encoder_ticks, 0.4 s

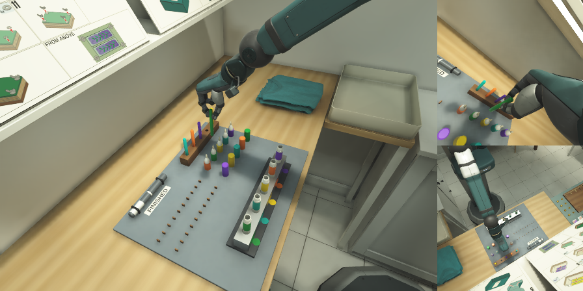R joints 4 47 84 10 0, 749 -33 966, 4 0 -100, 100 -7 4, 0, tips 15 35 124, 16 56 125, 7 44 66. Torso joints 682. Camera 434 451 1383, 38 -62 -68, -87 -49 -4
2094,2581,2999,2163,2049,0,15,35,124,16,56,125,7,44,66,682

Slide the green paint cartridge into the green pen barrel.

2022,2447,3202,2096,2050,0,16,43,122,17,49,122,7,44,63,682
